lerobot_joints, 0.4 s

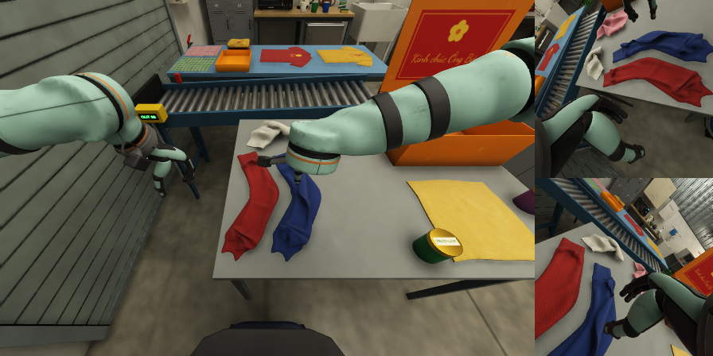R joints 128 51 -105 120 -139 89 -91, 517 -79 130, 4 -1 -100, 97 -24 4, 47, tips 13 10 105, 18 69 105, 4 69 106. L joints 95 82 -66 124 120 -91 62, 457 206 150, -29 17 -94, -81 47 34, 50, tips 13 -8 104, 17 -70 105, 3 -71 105. Torso joints 148. Base. Head 0 36. Camera 214 1 472, 64 0 -77, 0 -100 0
{"right_j1.pos": 128.2, "right_j2.pos": 51.0, "right_j3.pos": -105.4, "right_j4.pos": 120.2, "right_j5.pos": -138.8, "right_j6.pos": 88.9, "right_j7.pos": -91.0, "right_grip.pos": 58, "right_thumb_x.pos": 12.7, "right_thumb_y.pos": 9.9, "right_thumb_z.pos": 104.8, "right_index_x.pos": 17.8, "right_index_y.pos": 69.4, "right_index_z.pos": 105.4, "right_middle_x.pos": 3.6, "right_middle_y.pos": 68.7, "right_middle_z.pos": 105.5, "left_j1.pos": 94.6, "left_j2.pos": 81.9, "left_j3.pos": -66.0, "left_j4.pos": 123.5, "left_j5.pos": 119.7, "left_j6.pos": -90.7, "left_j7.pos": 61.8, "left_grip.pos": 62, "left_thumb_x.pos": 12.9, "left_thumb_y.pos": -7.7, "left_thumb_z.pos": 104.1, "left_index_x.pos": 17.4, "left_index_y.pos": -70.0, "left_index_z.pos": 105.0, "left_middle_x.pos": 3.0, "left_middle_y.pos": -70.5, "left_middle_z.pos": 104.7, "t1.pos": 147.8, "forward.pos": 0.0, "left.pos": 0.0, "turn_left.pos": 0.0, "pan.pos": 0.1, "tilt.pos": 35.6}

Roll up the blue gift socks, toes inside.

{"right_j1.pos": 130.5, "right_j2.pos": 41.3, "right_j3.pos": -105.2, "right_j4.pos": 130.8, "right_j5.pos": -140.6, "right_j6.pos": 104.8, "right_j7.pos": -71.0, "right_grip.pos": 58, "right_thumb_x.pos": 12.8, "right_thumb_y.pos": 9.5, "right_thumb_z.pos": 104.8, "right_index_x.pos": 17.8, "right_index_y.pos": 69.2, "right_index_z.pos": 105.7, "right_middle_x.pos": 3.6, "right_middle_y.pos": 68.7, "right_middle_z.pos": 105.5, "left_j1.pos": 94.6, "left_j2.pos": 81.9, "left_j3.pos": -66.0, "left_j4.pos": 123.5, "left_j5.pos": 119.7, "left_j6.pos": -90.7, "left_j7.pos": 61.8, "left_grip.pos": 62, "left_thumb_x.pos": 13.0, "left_thumb_y.pos": -7.6, "left_thumb_z.pos": 104.1, "left_index_x.pos": 17.4, "left_index_y.pos": -70.2, "left_index_z.pos": 105.0, "left_middle_x.pos": 3.1, "left_middle_y.pos": -70.6, "left_middle_z.pos": 104.7, "t1.pos": 147.8, "forward.pos": 0.0, "left.pos": 0.0, "turn_left.pos": 0.0, "pan.pos": 0.1, "tilt.pos": 35.6}
